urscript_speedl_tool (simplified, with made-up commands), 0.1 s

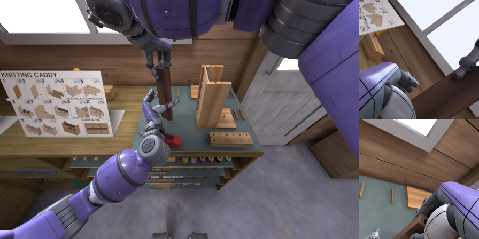R -69 210 388, 1 100 1, 50 -1 87, 12, tips 15 34 124, 22 61 125, 6 61 125, -10 42 56. L -63 298 378, 50 0 87, 87 0 -50, 96, tips 15 12 123, 21 -106 124, 4 -106 126, -12 -107 121. Base. Head 0 49. Camera 501, 0 75 66, 100 0 0

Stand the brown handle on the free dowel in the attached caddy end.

right: speedl(in_tool([0.000, 0.000, 0.000, 0.00, 0.00, 0.00]), a=5)
right: rq_move(254)
right: set_thumb([0.000, 0.000, 0.000])
right: set_index([0.000, 0.000, 0.000])
right: set_middle([0.000, 0.000, 0.000])
right: set_ring([0.000, 0.000, 0.000])
left: speedl(in_tool([0.000, 0.001, -0.022, 0.00, 0.00, 0.00]), a=5)
left: rq_move(0)
left: set_thumb([0.000, 0.000, 0.000])
left: set_index([0.000, 0.000, 0.000])
left: set_middle([0.000, 0.000, 0.000])
left: set_ring([0.000, 0.000, 0.000])
set_base([0.000, 0.000, 0.00])
set_head([0.00, 0.00])
